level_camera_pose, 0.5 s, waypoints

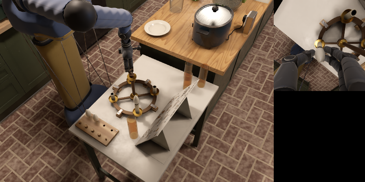R -123 1090 1121, 0 100 0, 8 0 -100, 23, tips 0 -24 177, 15 22 178, -15 21 178. Base. Camera 1255, -5 77 64, 100 7 0
R469773530500600500508500400023t500500500i500500500m500500500 B500500500

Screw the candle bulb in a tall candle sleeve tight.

R470773530501600499422500437007t500509497i500492498m500494499
